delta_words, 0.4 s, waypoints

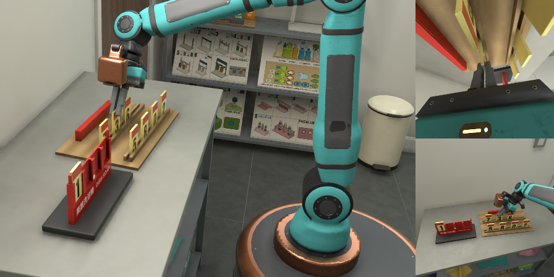R -194 592 1263, -12 85 -52, 97 0 -23, 5. Camera 673, 4 46 89, 100 -8 0

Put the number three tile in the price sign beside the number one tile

R up 13 away 1 close 5
